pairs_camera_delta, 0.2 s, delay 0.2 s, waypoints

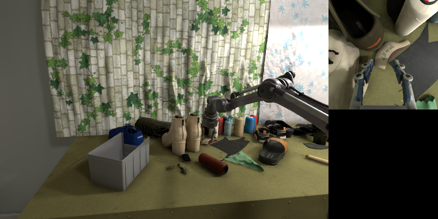R 233 154 1117, -1 83 56, 100 3 -2, 54. Camera 477, 1 -97 -26

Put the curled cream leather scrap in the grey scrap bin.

position x=-5 y=+20 z=+13 rotation rx=-0.1 ry=-0.4 rz=-0.3
